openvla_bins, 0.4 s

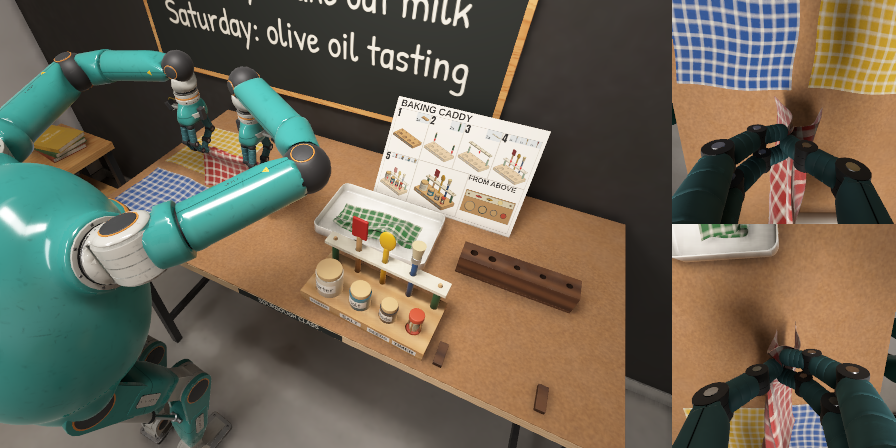R -201 -152 1049, 1 69 73, -46 65 -61, 0, tips 0 -10 143, 12 4 141, -12 0 146. L -375 -218 1115, 1 68 73, 47 -65 60, 0, tips 0 5 142, 12 -5 143, -12 -1 145. Base. Camera 828, 0 -70 -71

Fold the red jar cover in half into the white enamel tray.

139 92 163 145 135 121 0 128 128 128 128 128 128 128 128 128 140 92 162 144 135 121 1 128 128 128 128 128 128 128 128 128 128 128 128
